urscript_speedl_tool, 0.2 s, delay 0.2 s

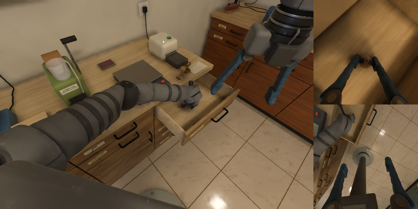R 223 267 253, 0 100 0, 97 0 -24, 124. L 200 706 557, 14 90 42, 95 0 -31, 40. Camera 1421, 0 78 63, 100 0 0

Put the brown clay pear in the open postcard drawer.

speedl(in_tool([0.000, 0.000, 0.000, 0.00, 0.00, 0.00]), a=5) # right
rq_move(0) # right
speedl(in_tool([-0.001, -0.002, -0.001, 0.00, 0.00, 0.00]), a=5) # left
rq_move(98) # left
